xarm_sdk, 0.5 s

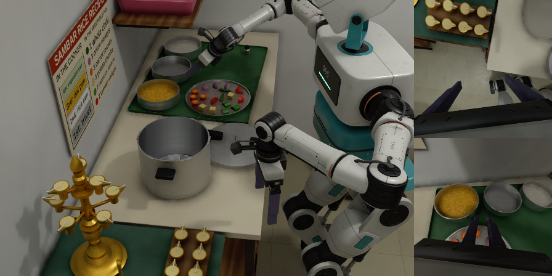R 490 -543 96, 51 -40 -76, -62 -79 1, 24. L 390 275 158, 0 0 -100, 0 -100 0, 128. Base. Camera 684 1256 1190, -11 -78 -62, -99 16 -3
right.set_servo_cartesian([489.8, -542.9, 96.0, 179.6, -40.6, -37.7])
right.set_gripper_position(162)
left.set_servo_cartesian([389.5, 275.1, 158.1, 179.9, 0.0, 0.0])
left.set_gripper_position(850)
base.move(0.0, 0.0, 0.0)

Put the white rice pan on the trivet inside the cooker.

right.set_servo_cartesian([503.9, -680.5, 82.7, 179.2, -41.4, -38.8])
left.set_servo_cartesian([389.7, 275.1, 158.1, 179.9, 0.0, 0.0])
